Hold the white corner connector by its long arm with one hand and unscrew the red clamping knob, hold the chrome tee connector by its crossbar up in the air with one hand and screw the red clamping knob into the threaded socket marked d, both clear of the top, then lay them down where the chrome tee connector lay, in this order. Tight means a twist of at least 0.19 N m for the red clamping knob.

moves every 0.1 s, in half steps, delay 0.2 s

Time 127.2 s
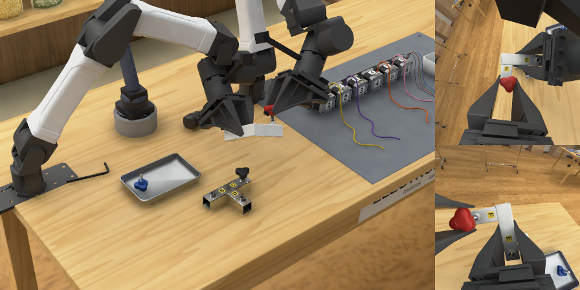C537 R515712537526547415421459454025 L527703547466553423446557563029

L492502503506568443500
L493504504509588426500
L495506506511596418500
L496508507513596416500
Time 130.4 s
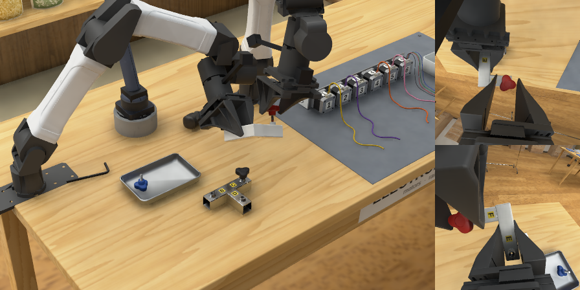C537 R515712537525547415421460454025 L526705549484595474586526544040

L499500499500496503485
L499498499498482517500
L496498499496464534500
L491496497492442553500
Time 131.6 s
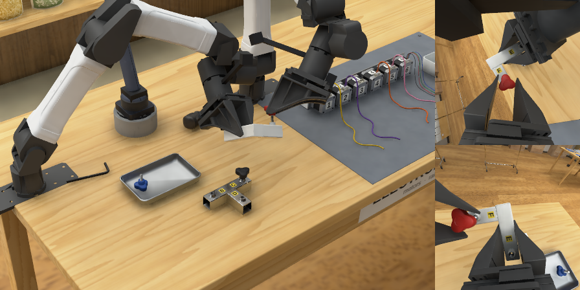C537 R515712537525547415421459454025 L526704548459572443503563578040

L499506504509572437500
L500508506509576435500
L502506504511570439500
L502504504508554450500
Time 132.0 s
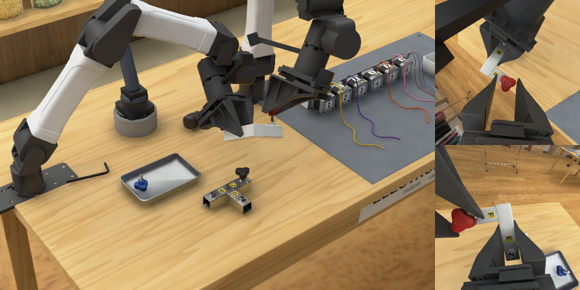C537 R515712537525547415421459454025 L525705548468586461553551568040

L503502503506538467500
L501500501502520483500
L500500500501508493500
hold
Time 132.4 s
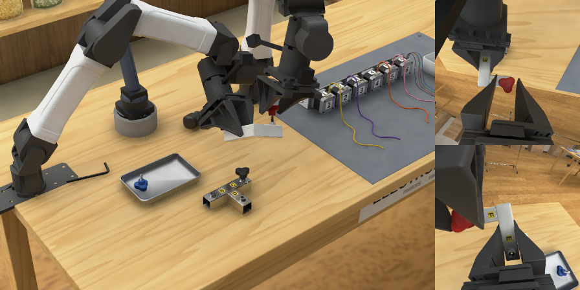C537 R515712537525547415421459454025 L526705549484595473585527545040

hold
L498498496496480519483
L497496494496456540500
L497494497492430561500
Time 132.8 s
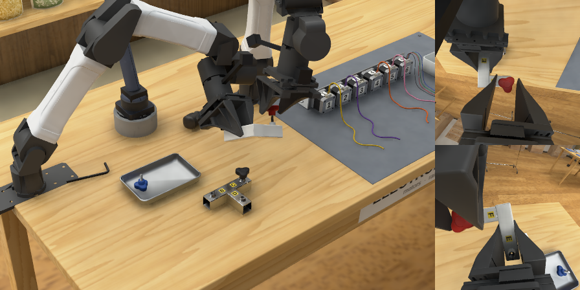C537 R515712537525547415421459454025 L526705549484595473585527545040

L497490497490412575500
L498490496489404582500
L500490497489404585494
L501490499489410580500
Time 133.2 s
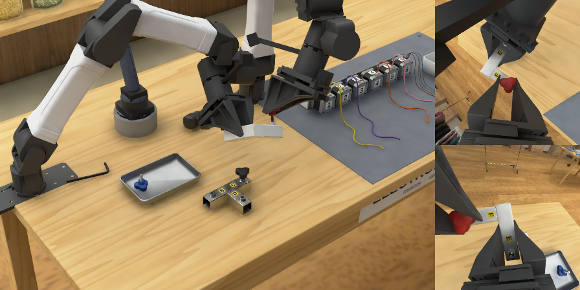C537 R515712537525547415421460454025 L525704548463581454534558574028

L503492500490418573500
L503494500491436557500
L501496501493458540500
L500494506497478521500
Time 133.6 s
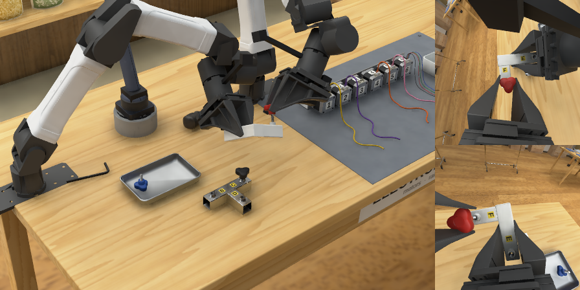C537 R515712537525547415421459454025 L526702547463556426456560567028

L499494510
hold
L499498504
hold
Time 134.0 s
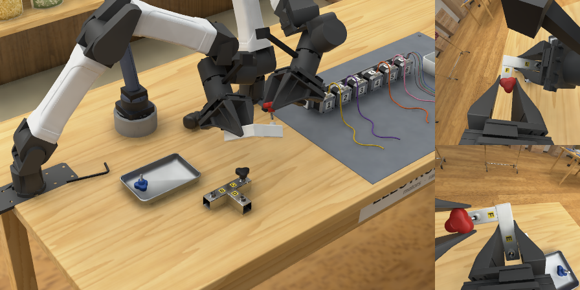C537 R515712537525547415421460454025 L526701548467550420440555558028

hold
L515492516501494496500
R503482494497502492500 L535486536504486490500
R488492478502510489500 L565476550506468476500
R470506459511522485500 L585472555507456463500
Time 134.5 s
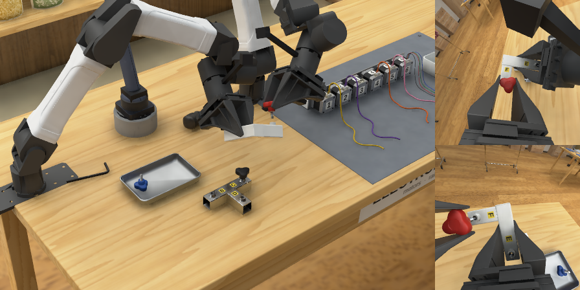C537 R515712537525547415421460454025 L527701549469551420439554558028

R449518431521538484500 L585472552507454460500
R435522412528548479500 L569480540506462467500
R423522401530554479500 L540488524504478481500
R419524402530554479500
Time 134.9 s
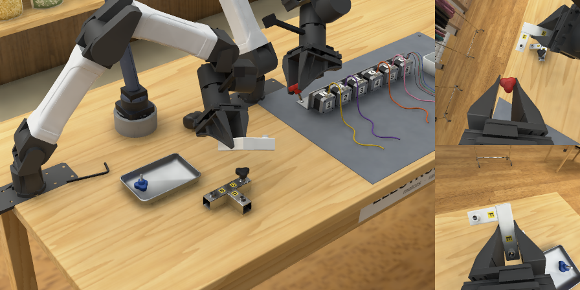C537 R509717530515554417413467463025 L542697559502558418439565544028

R419526405530554479500 L504494501500498497500
R420526407530554479500
R420528407530556479500
R420530407529556481500 L501494501
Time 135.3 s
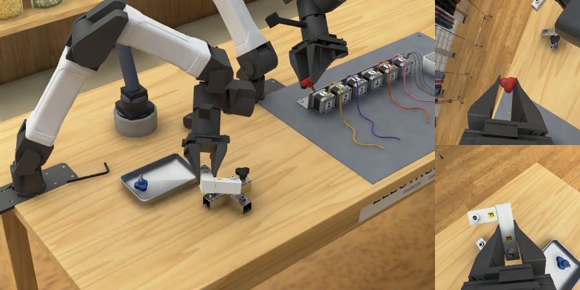C537 R493725511492572431402484494025 L547696562514559420440569540028

R425534411529552483500
R432538415526548483500
R450540437518534487500
R467538459510522493500
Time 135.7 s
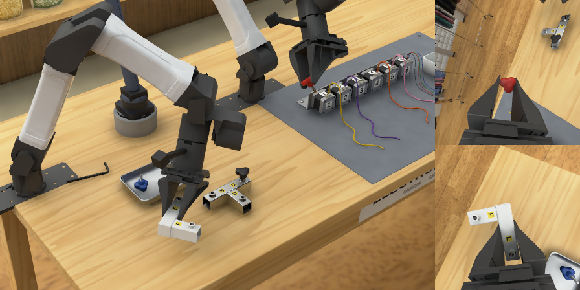C537 R476734494479587455405493530025 L547696562515559420440569540028

R487530479
R498522487499502499500
R500516492
R501510496
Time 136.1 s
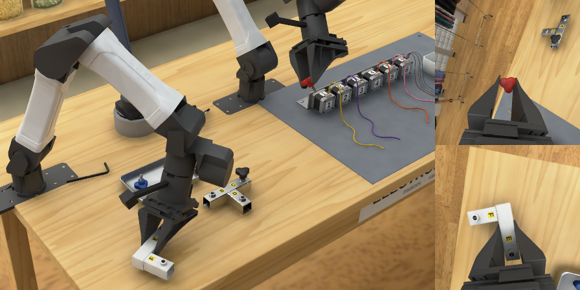C537 R469743486478592469411494545025 L547696562515559420440569540028

R501504496497500500500
R500500494499500501500
R500500497
hold
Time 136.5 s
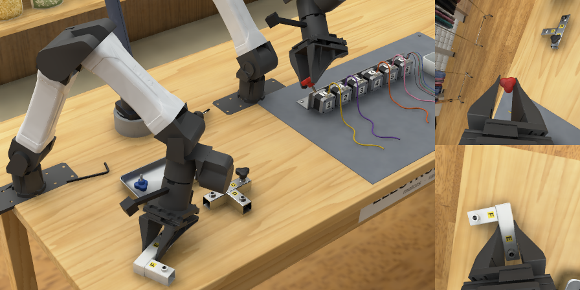C537 R469746485478593469411494546025 L547696562515559420440569540028

hold
R500502497499500501521
hold
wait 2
R500500497
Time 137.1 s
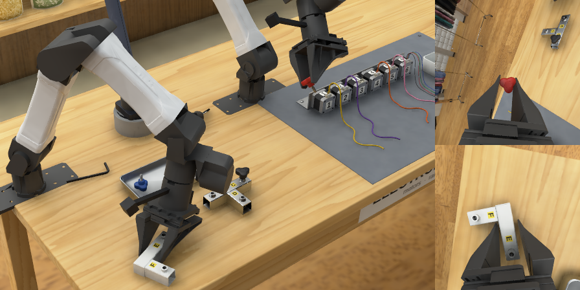C537 R469746485478593469411494546046 L547696562515559420440569540028

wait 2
R501480501
R503458508
R509434517501500499500
R515424528505502494500
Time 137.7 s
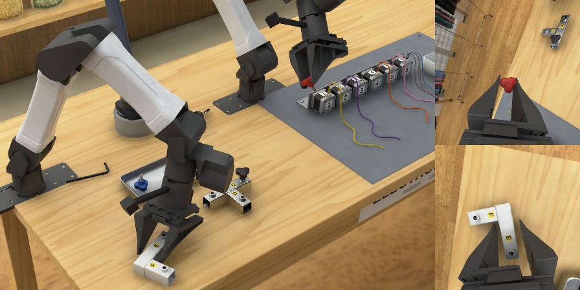C537 R469744486477593470411493546046 L547696562515559420440569540028

R526440543519510482500
R533466555533518473500
R543488568545524463500
R549498576554526457500
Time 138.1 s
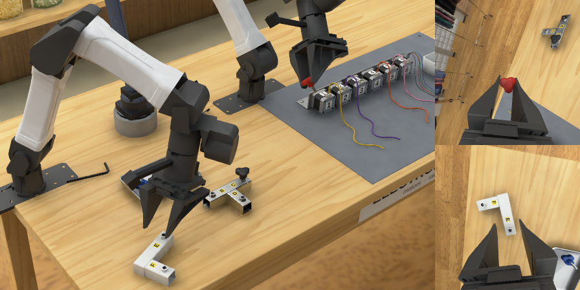C537 R473733492483596479413496549046 L547696562515559420440569540028

R549500576556528454500
R551500575556530454500
R551500575556530454500
R548500572555528456500
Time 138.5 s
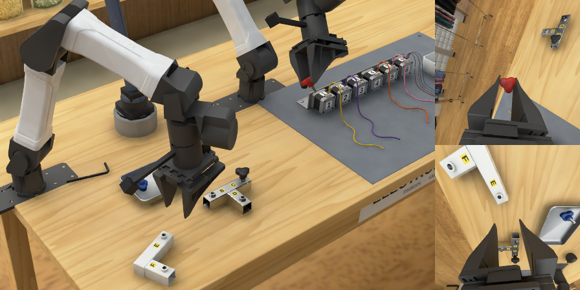C537 R483733507512598515423500564046 L547696562515559420440569540028

R540500559547524462500
R533498544536518470500
R519496526521510484500
hold
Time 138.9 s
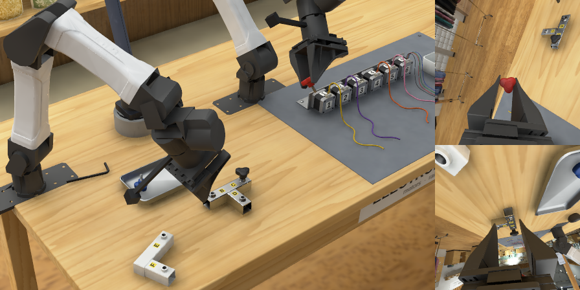C537 R492733520543580542435495576046 L547696562515559420440569540028

hold
hold
R503510506498498493500
R507524510497496489500
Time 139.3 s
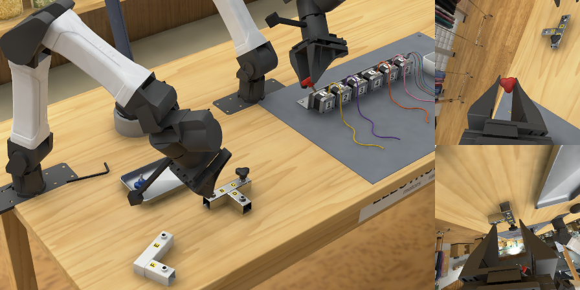C537 R494733522548575545437494577046 L547696562515559420440569540028

R509538514495494490500
R515542516497494492500
R516542515
R513538512499500499500
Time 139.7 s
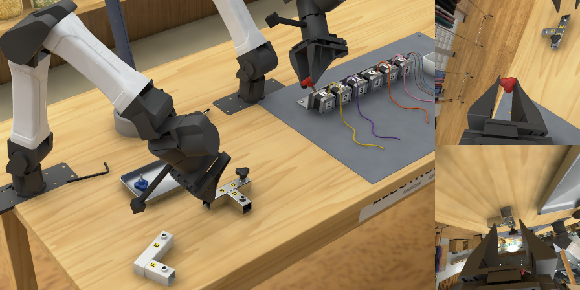C537 R495738524551573545434499575046 L547696562515559420440569540028

R510532510
R507524507
R503516503
hold
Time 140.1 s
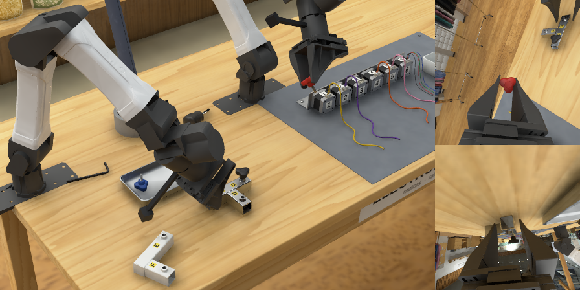C537 R498745526552573545434501575046 L547696562515559420440569540028

hold
hold
R499504501500500500460
R499504501500500500460
R499504501501500501465
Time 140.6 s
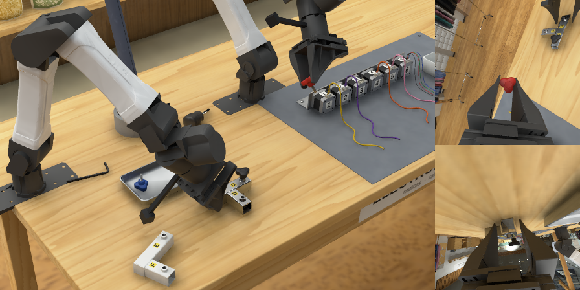C537 R499746526552573545434501575046 L547696562515559420440569540028

hold
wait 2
R504482501499500499500 L491504495
R509458505498498496500 L483512492
R524436512491496486500 L477520492
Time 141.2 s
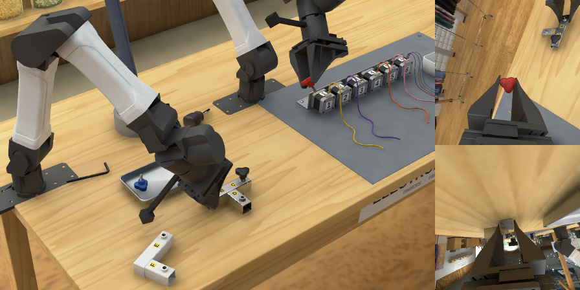C537 R498746527552573545434501575025 L547696562515559420440569540028

R552420518482494475500 L479520494
R585414530470492461500 L486514495
R609420539462490453500
R618426547457488449500
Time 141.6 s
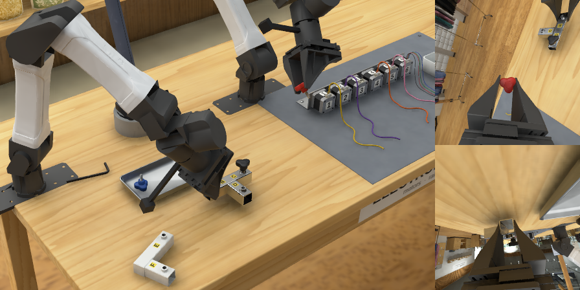C537 R500739529552574542433506574025 L543699561515558420440570540028

R621428549457488449500
R621428552456488448500
R614430554456488451500
R598432550464490456500
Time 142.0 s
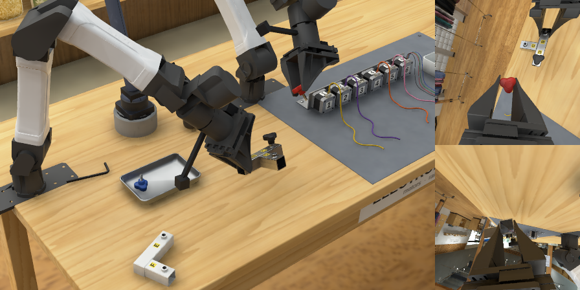C537 R518730537568569525434542562025 L543699560515558420440570540028

R581436542473492461500
R555444529485494472500
hold
R524458506499498483500
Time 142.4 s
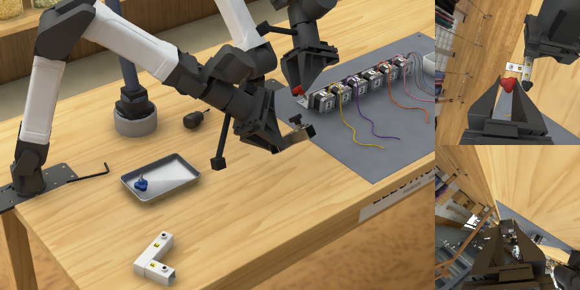C537 R534724545580559513442569543025 L543699560515558420440570540028

hold
hold
L498506493500500500500
L495514487
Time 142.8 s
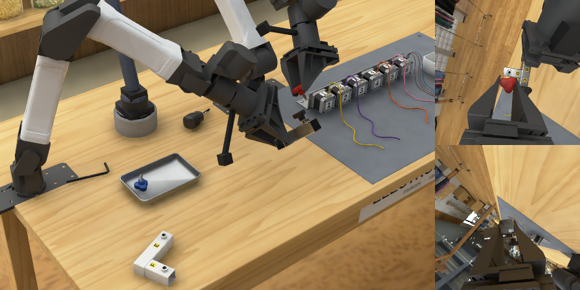C537 R536723547581558513443572539025 L543699560515558420440570540028

L492520479501502501500
L492522476500504503500
L496520475
L502520480
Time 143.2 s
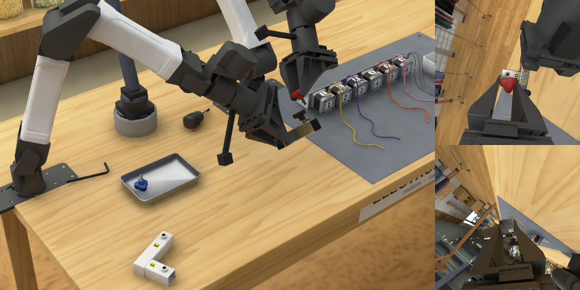C537 R536723547581557513443572540025 L542702558514559420440569541028

L505514486
L505508491
hold
hold
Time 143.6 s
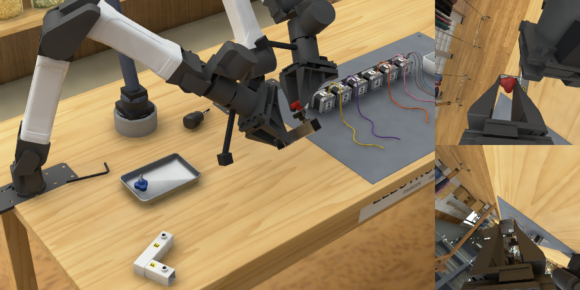C537 R536723547581557513443572540025 L542705554513559420440569541028

hold
L505508494504496501500
L511512491507492501500
L510512493
L508510497503496500500
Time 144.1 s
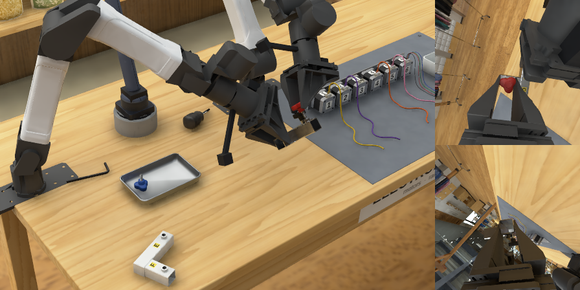C537 R536723547581558513442572540025 L542706554513560421440568541028

R523458505 L508510497
L508512497
hold
hold
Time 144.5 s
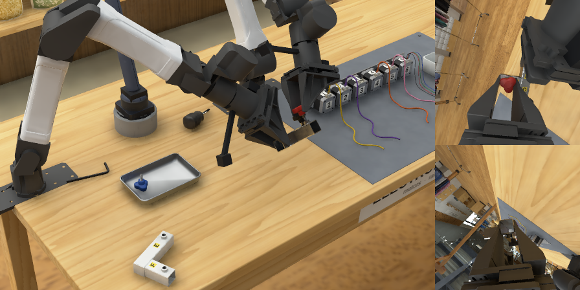C537 R536723546580558512442571539025 L543707552513561422439567542028

hold
L508516500
L511522497
L514524497
L513526498
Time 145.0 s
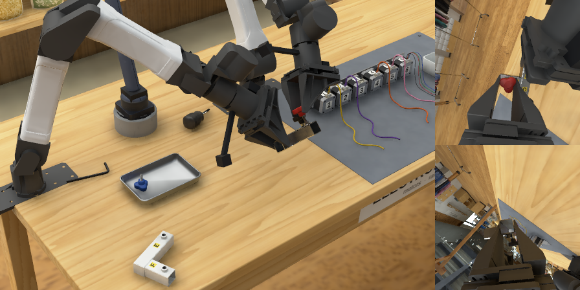C537 R536723545580559511442571539025 L543707552513560421439568542028

hold
hold
hold
L513526501
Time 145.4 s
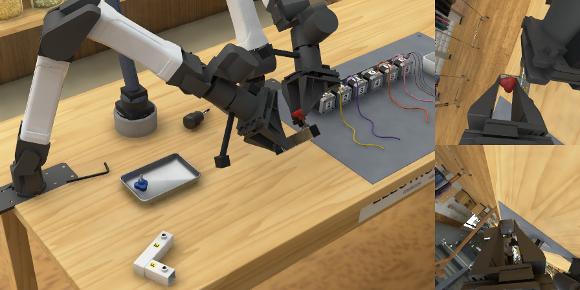C537 R535724544580560510442571539025 L543708551512559420439568541028

L513530498
L514532499
R529446524508494477500 L514532499
R532444527
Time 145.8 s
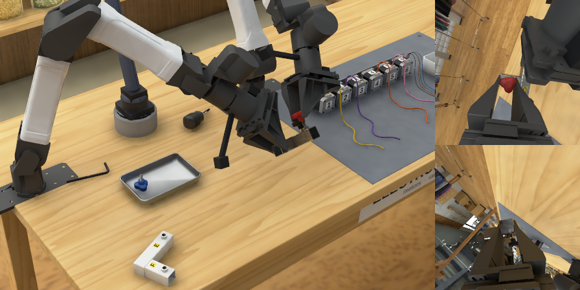C537 R535725544579561509441571539025 L542709550511559420439568541028

hold
hold
hold
L516522501
L515526498
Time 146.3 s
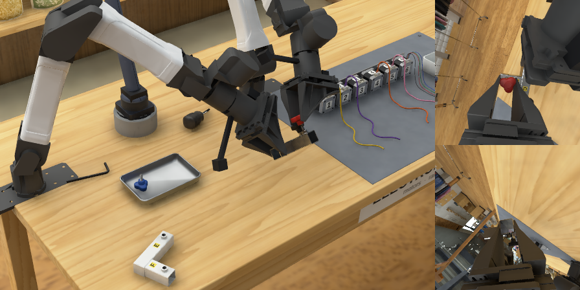C537 R534726543578562509440570540025 L542711550511560421439567542028

L517530497
L518532498
hold
hold
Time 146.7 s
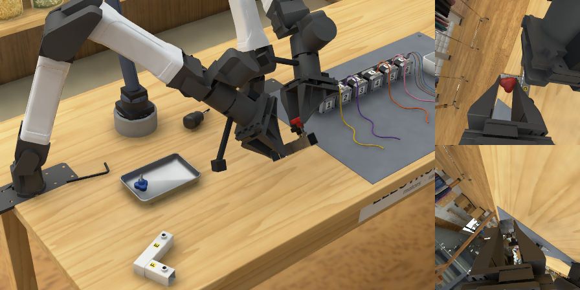C537 R534727542578563507440569540025 L542711548511559420439568541028

hold
L518536501
L520542496
L520544496
L520544499
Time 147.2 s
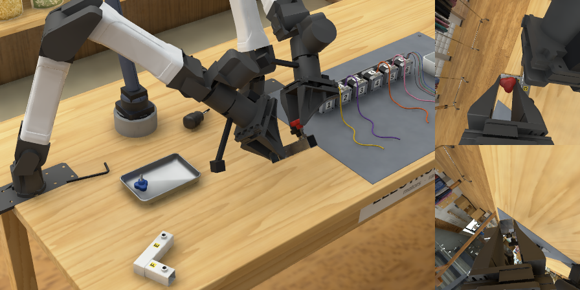C537 R533728541577563506440569540025 L542712547510558419439568541028

hold
hold
L523536508
hold
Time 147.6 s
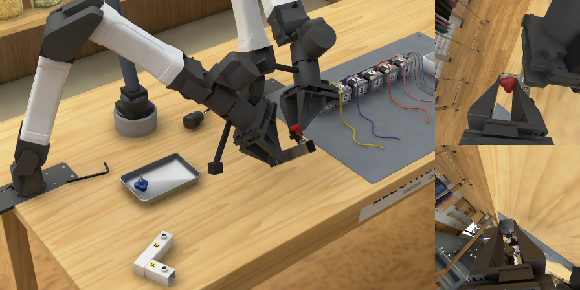C537 R532729539576565504439568541025 L541713546509557419439568541028

L519532512514490494500
L500506527518508484500
L479482543526530472500
L477478536535550459500
L481482518542566455500
L485484505546576453500
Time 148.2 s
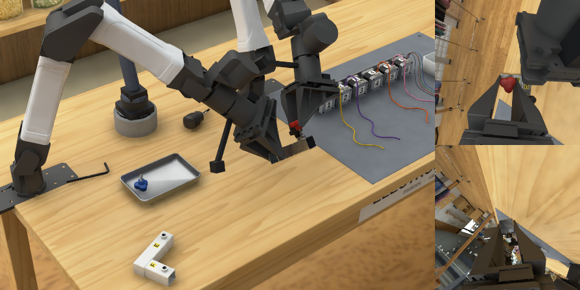C537 R533728543577564508439568540025 L541712550509563423449570551028

L486486503548576457500
L489488503548576457500
L492490503548572457500
L494490503547568459500
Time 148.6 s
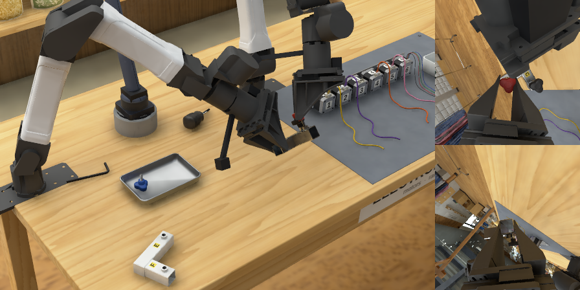C537 R535726546579560512441570541025 L541711553506583445506555583028

L496490502543560463500
L497490500533548471500
L497490500519532480500
L494488500507516490500
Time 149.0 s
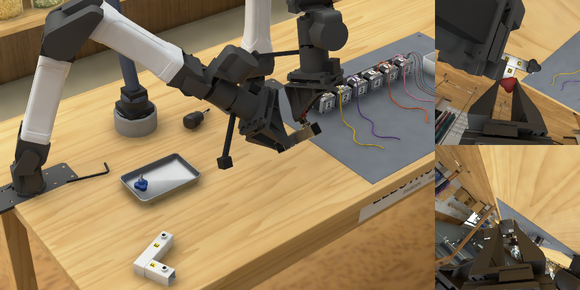C537 R536725546581557513443571541025 L542711554514595471558516580028

L490486502
L489484503499502501500
L486482503
L486484503
